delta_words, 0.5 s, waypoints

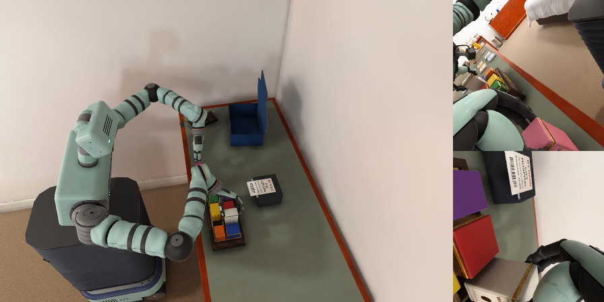R 15 1065 609, 12 79 -61, 98 1 20, 47, tips 14 9 104, 20 69 105, 5 69 105. L -139 1095 926, 0 100 0, -9 0 100, 32, tips 13 -16 105, 21 -61 106, 5 -60 105. Base. Camera 1956, 0 75 66, 100 0 0

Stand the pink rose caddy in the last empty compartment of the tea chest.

R left 1 down 20 close 15t499523496i499490499m500489498 L right 0 close 15t502479495i498511498m500510497 B500500500
